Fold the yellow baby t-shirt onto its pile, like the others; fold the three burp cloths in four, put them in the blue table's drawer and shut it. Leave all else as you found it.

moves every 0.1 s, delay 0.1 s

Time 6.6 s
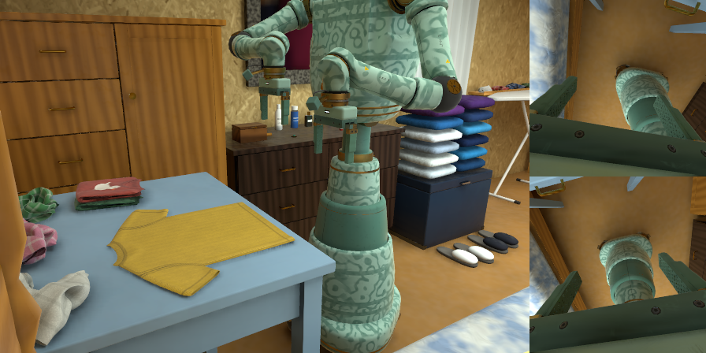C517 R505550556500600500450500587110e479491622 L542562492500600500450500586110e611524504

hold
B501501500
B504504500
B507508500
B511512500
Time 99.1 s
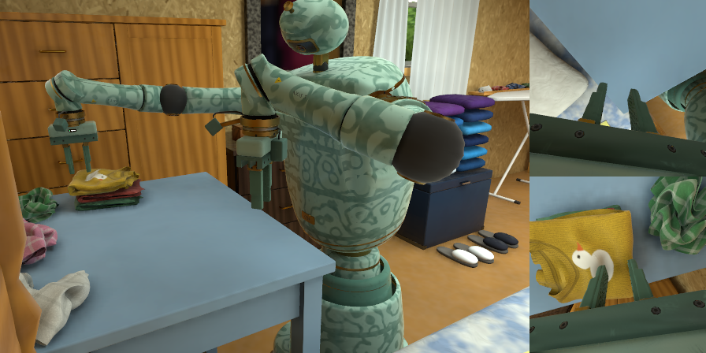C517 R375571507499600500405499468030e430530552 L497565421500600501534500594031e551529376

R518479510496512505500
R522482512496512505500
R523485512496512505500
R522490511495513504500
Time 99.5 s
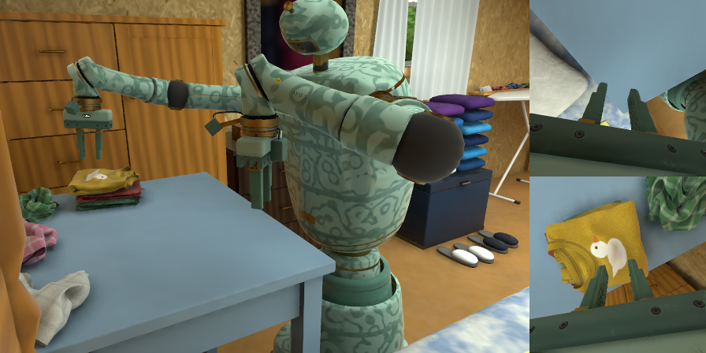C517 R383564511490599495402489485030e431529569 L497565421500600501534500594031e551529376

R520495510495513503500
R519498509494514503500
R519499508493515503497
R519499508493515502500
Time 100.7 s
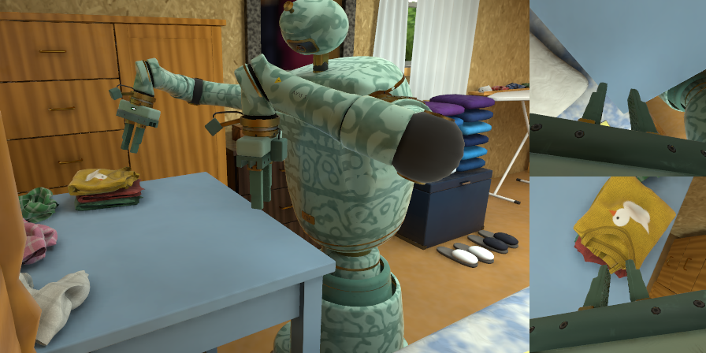C517 R404563520468593481416481550024e441529598 L497565421500600501534500594031e551529376

R513502505492514501500
R512504505491514500500
R511505505491514500500
R511506504491514500500
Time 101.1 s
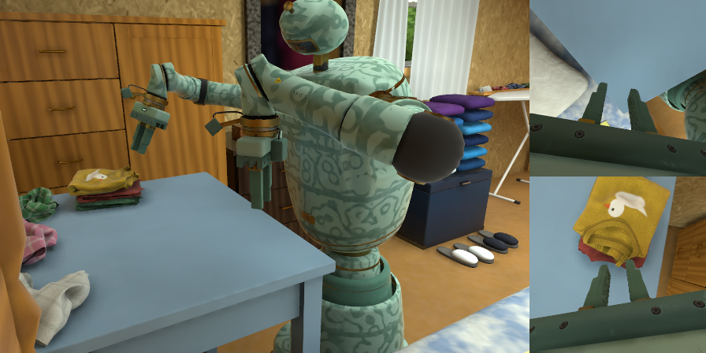C517 R408564522463590478427487567024e444530602 L497565421500600501534500594031e551529376

R511508504491514500500
R510509504491514501500
R509509504491514501500
R508509503492513500500
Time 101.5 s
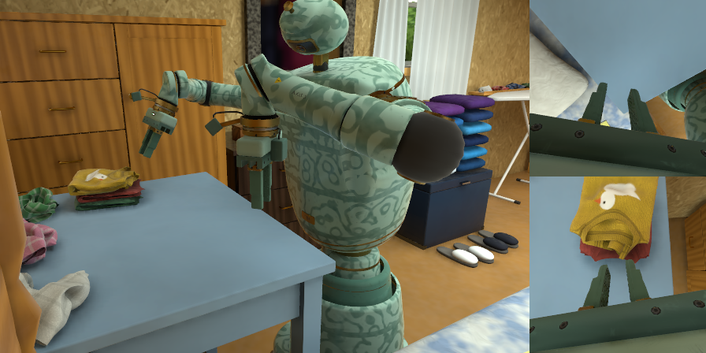C517 R413568524457586474444497583024e448532608 L497565421500600500534500594031e551529376

R507509503493511500500
R505507502494509500500
R503505502496506500500
R502502501498503500500
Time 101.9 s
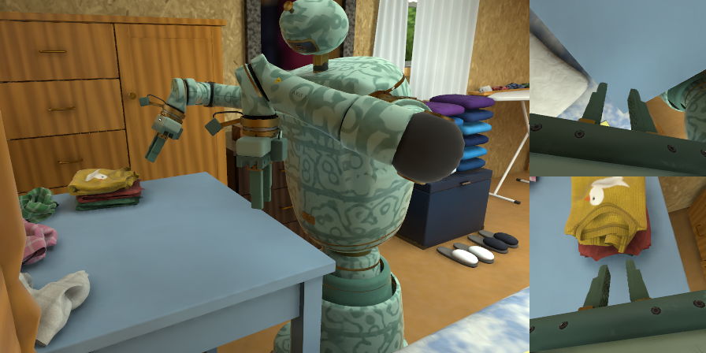C517 R415571525453584473456504590024e450533611 L497565421500600500534500594031e551529376

hold
R501500500
hold
R500500500500500501503
R498503500500502502500
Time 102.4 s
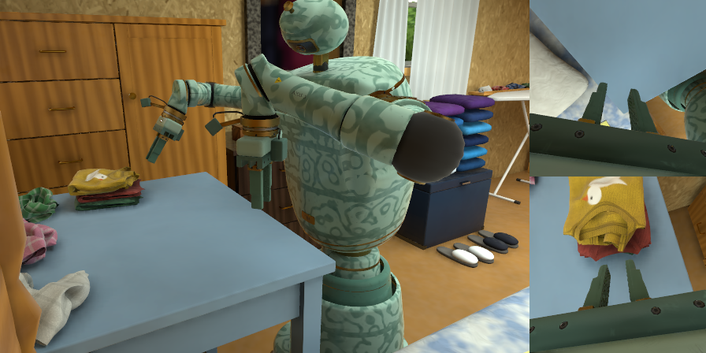C517 R415572525453584473457505590025e450533611 L497565421500600500534500594031e551529376

R497506499500504503503
R494509498500506505500
R491511497500508507504
R490513497500510507500e490503488
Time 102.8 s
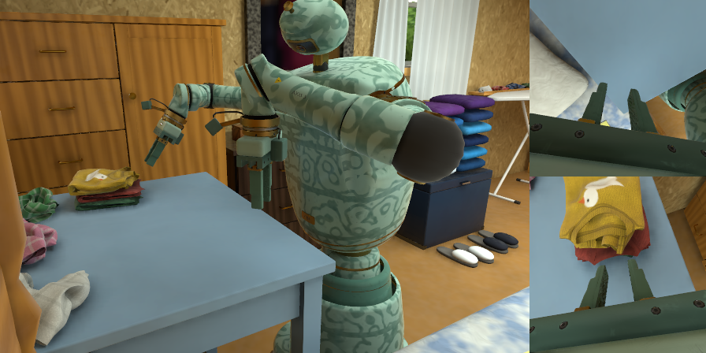C517 R413575524446581476462502593034e448535608 L497565421500600500534500594031e551529376

R489512497500509507500
R489511497499507506500
R489512497499506504500
R489510497500505502500
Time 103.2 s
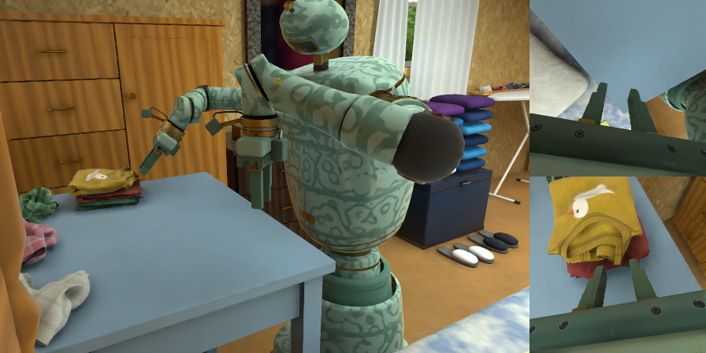C517 R408580523437576483473500596034e445537604 L497565421500600500534500594031e551528376

R489508498500504502500
R491506499
R493504500499502501500
R497502500
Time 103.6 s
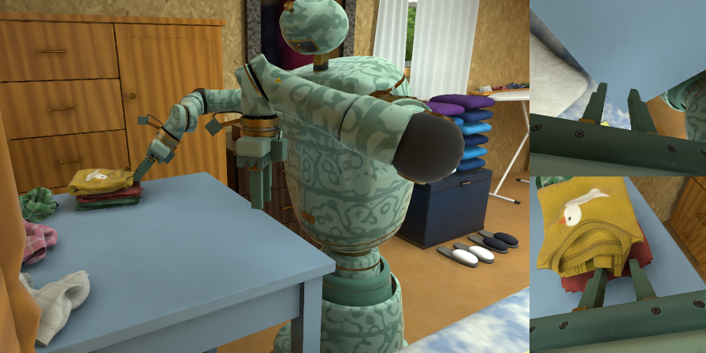C517 R404584522435574486478500598034e443538602 L497565421500600500534500594031e551528376

hold
hold
hold
hold
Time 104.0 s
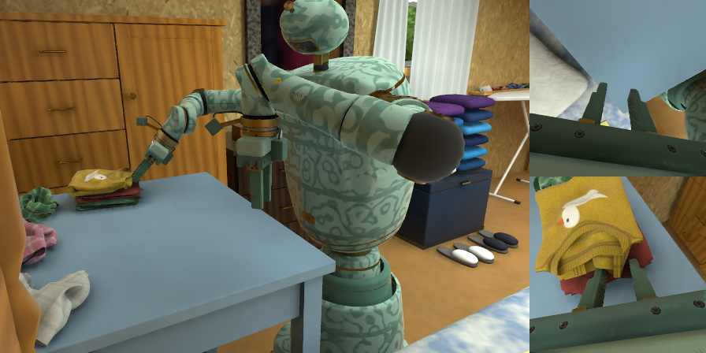C517 R404584522434574486479500598034e443539601 L497565421500600500534500594031e551529376

hold
R500499499500500500494
R500499499500500500487
hold
R500499500500500500493
hold
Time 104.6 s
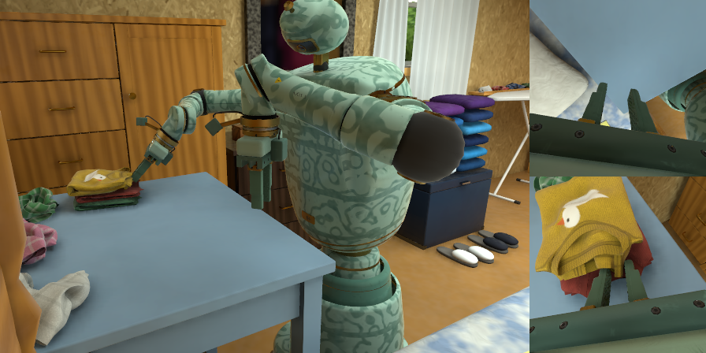C517 R403584522434574486479500598014e443539601 L497565421500600500534500594031e551528376

R501498500500499500495
hold
R501498500500500500495
hold
